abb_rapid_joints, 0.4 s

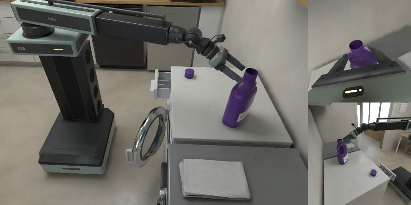R joints -73 308 -1 -29 1, 361 1004 1116, 26 83 -49, 95 -30 0, 90. Torso joints 740. Camera 1145 663 1656, -73 -3 -68, -4 100 1
MoveAbsJ [-72.9,308.1,-0.7,-29.1,0.6], vmax, fine, tool0;
g_MoveTo 90.0;
Set_torso [739.6];

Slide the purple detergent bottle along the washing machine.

MoveAbsJ [-73.4,361.2,-1.6,-29.3,1.7], vmax, fine, tool0;
g_MoveTo 74.0;
